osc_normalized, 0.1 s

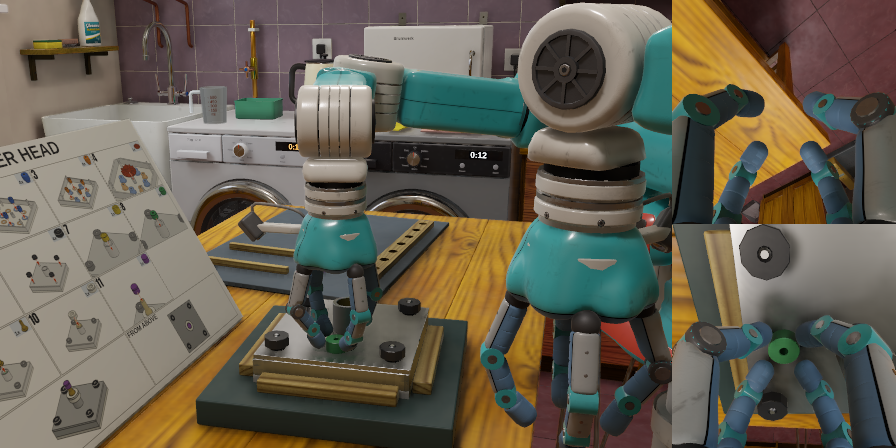R 469 11 81, 1 0 -100, -94 -33 -1, 26, tips 0 -20 123, 20 0 123, 0 20 123, -19 0 123. L 380 302 144, 1 0 -100, -91 41 -1, 38, tips 0 26 123, 26 0 123, 0 -26 123, -26 0 123. Base. Camera 606 666 383, -20 -94 -27, -98 21 -1

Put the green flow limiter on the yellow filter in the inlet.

[-0.001, 0.002, -0.005, 0.000, 0.000, 0.000, 0.71, 0.000, 0.013, 0.000, -0.014, 0.000, 0.001, 0.000, 0.000, 0.000, 0.000, 0.000, 0.000, 0.000, 0.000, 0.000, 0.000, 0.000, 0.000, 0.38, 0.000, 0.000, 0.000, 0.000, 0.000, 0.000, 0.000, 0.000, 0.000, 0.000, 0.000, 0.000, 0.000, 0.000, 0.000]
